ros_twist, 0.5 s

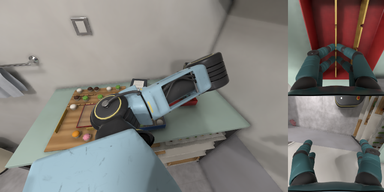R 484 -205 244, 0 0 -100, 0 100 0, 112, tips 19 -66 131, 19 66 131, -19 66 131, -19 -66 131. L 507 481 38, 0 0 -100, 26 96 0, 0, tips 19 6 131, 19 -7 131, -19 -7 131, -19 7 131. Base. Head 70 44. Camera 83 77 560, 25 67 -70, 94 -35 0

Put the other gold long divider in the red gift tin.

right_twist: {linear: {x: -0.001, y: 0.000, z: 0.000}, angular: {x: 0.00, y: 0.00, z: 0.00}}
right_gripper: {position: 0.112}
right_thumb: {thumb_x: 0.000, thumb_y: 0.000, thumb_z: 0.000}
right_index: {index_x: 0.000, index_y: 0.000, index_z: 0.000}
right_middle: {middle_x: 0.000, middle_y: 0.000, middle_z: 0.000}
right_ring: {ring_x: 0.000, ring_y: 0.000, ring_z: 0.000}
left_twist: {linear: {x: 0.001, y: 0.001, z: -0.013}, angular: {x: 0.00, y: 0.00, z: 0.00}}
left_gripper: {position: 0.000}
left_thumb: {thumb_x: 0.000, thumb_y: 0.000, thumb_z: 0.000}
left_index: {index_x: 0.000, index_y: 0.002, index_z: -0.001}
left_middle: {middle_x: 0.000, middle_y: 0.002, middle_z: -0.001}
left_ring: {ring_x: 0.000, ring_y: 0.000, ring_z: 0.000}
cmd_vel: {linear: {x: 0.000, y: 0.000}, angular: {z: 0.000}}
head: {pan: 0.00, tilt: 0.00}
